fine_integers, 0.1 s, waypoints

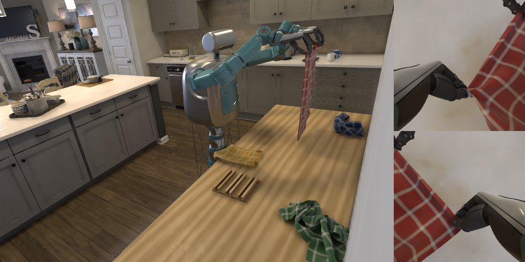R 630 -120 1392, 64 1 -77, 74 25 62, 0, tips 17 41 125, 20 53 126, 5 49 126. L 629 136 1390, 64 1 -76, -74 24 -62, 0, tips 15 -36 126, 22 -50 126, 3 -49 127. Base. Camera 928 -1404 1616, -56 71 -43, 81 58 -11
62991,-11971,139159,15457,20065,5710,0,1709,4112,12451,1985,5270,12600,458,4909,12645,62921,13571,138956,-15586,19894,-5568,0,1539,-3647,12598,2154,-5046,12566,324,-4928,12714,0,0,0

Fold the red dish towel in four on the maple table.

63007,-12244,139175,15486,20025,5681,0,1773,6380,11469,1950,3635,11898,497,3916,12083,63002,13704,138996,-15554,19907,-5540,0,1494,-4513,12364,2109,-4656,12416,419,-4501,12455,3,4,1
